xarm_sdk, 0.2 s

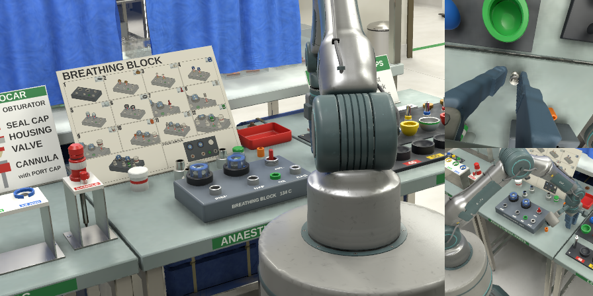R 594 -242 21, 0 0 -100, -100 6 0, 24. Base. Camera -941 559 673, 89 -31 -34, -35 -93 -6
arm.set_servo_cartesian([593.9, -241.7, 21.4, 179.9, 0.1, -93.7])
arm.set_gripper_position(223)
base.move(0.0, 0.0, 0.0)

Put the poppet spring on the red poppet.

arm.set_servo_cartesian([593.9, -241.8, 21.5, 180.0, 0.1, -93.7])
arm.set_gripper_position(110)
base.move(-0.1, 0.0, 0.0)
